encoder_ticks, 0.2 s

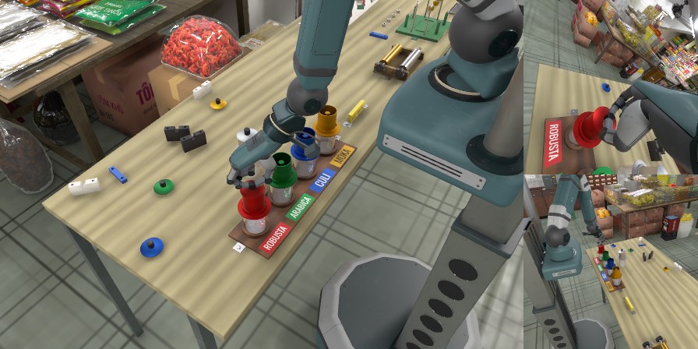R joints -52 34 136 -29 0, 317 354 147, 2 3 -100, 62 79 3, 3, tips 18 33 106, 18 58 108, 7 45 64. Torso joints 771. Base. Camera -108 754 775, 49 -50 -71, -75 -66 -5
1456,2436,3599,1715,2051,3,18,33,106,18,58,108,7,45,64,771,0,0,2048

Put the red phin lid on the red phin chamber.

1456,2436,3599,1715,2050,3,17,32,106,18,58,108,7,45,64,771,0,0,2048
